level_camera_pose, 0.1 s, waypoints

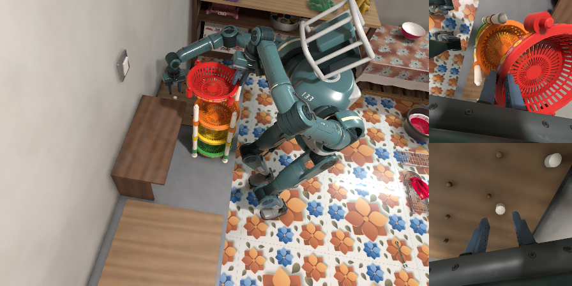R -126 1142 1087, 0 100 1, -92 1 -39, 40. L 150 771 800, -25 97 -1, -97 -25 -2, 16. Base. Camera 1219, 7 83 55, 100 -8 0
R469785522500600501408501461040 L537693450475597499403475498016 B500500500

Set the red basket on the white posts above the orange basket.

R469785522500600501408500461040 L538693450475597499403475498000
